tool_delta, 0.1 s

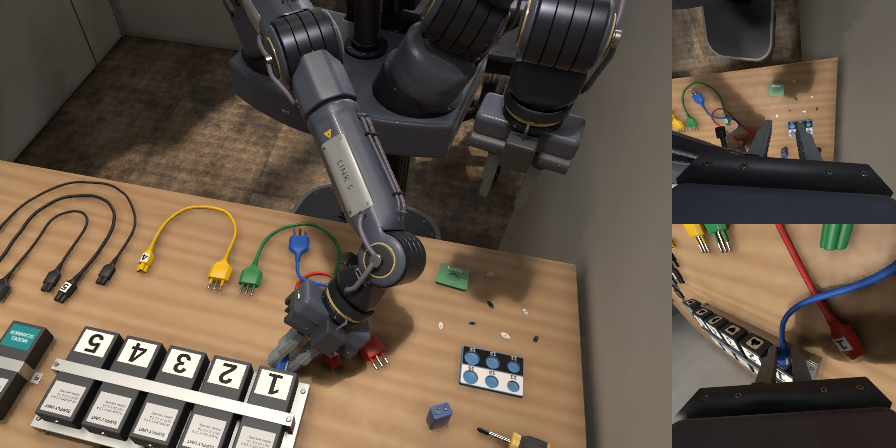R -72 702 316, -64 71 -28, 77 62 -18, 18. L 213 496 453, 0 100 1, 91 0 -42, 34. Camera 739, 0 78 63, 100 0 0

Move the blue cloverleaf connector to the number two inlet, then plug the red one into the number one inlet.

R513500495498500500482 L499500500
